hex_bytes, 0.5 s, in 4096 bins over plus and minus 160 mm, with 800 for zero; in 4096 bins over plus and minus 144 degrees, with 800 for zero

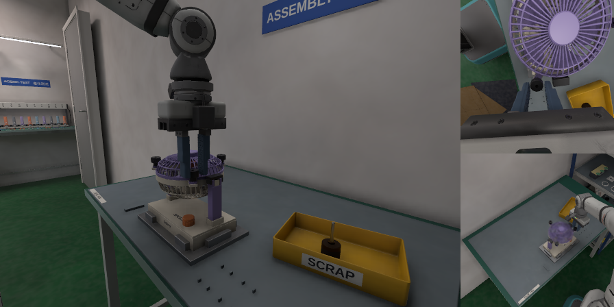R -65 109 401, -1 100 0, 78 1 62, 26. Base. Camera 275, 0 19 98, 100 -1 0

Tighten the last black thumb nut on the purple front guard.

8077E37FE7FB800957ED0800800800
